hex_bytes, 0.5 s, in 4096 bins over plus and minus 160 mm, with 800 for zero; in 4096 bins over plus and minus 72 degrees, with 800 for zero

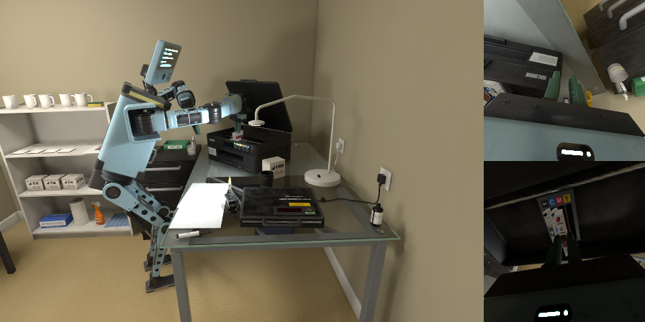R -40 398 1689, -7 100 6, 70 9 -71, 12. L -313 417 1747, 21 95 22, -70 -1 71, 19. Base. Camera 621, -1 34 94, 100 3 0

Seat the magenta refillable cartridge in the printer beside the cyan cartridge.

8008429318A97F980AFFE800800800800800800D42800800800
